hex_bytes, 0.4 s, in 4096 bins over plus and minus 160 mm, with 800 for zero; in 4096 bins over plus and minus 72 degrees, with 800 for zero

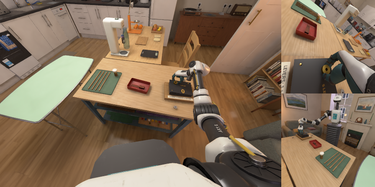R 302 575 563, -5 100 5, -70 -7 71, 24, tips 14 25 125, 23 64 126, 6 63 125, -10 43 56, -22 42 51. Base. Head -9 50. Camera 1424, 0 80 61, 100 0 0

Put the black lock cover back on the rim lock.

80780686784E802800E94800800800800800800800800800800800800800800800800800800800800
